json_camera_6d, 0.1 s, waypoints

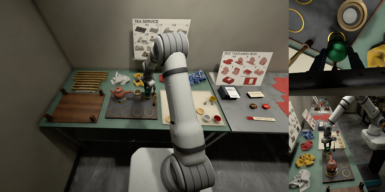R 25 -47 925, -1 63 78, -54 -65 53, 47. Base. Camera 806, 0 -63 -78
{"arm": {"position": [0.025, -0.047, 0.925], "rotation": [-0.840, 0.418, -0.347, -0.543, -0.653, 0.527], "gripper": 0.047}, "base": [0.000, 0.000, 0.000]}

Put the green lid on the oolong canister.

{"arm": {"position": [0.026, -0.039, 0.935], "rotation": [-0.834, 0.426, -0.350, -0.551, -0.646, 0.529], "gripper": 0.038}, "base": [0.001, 0.000, 0.000]}
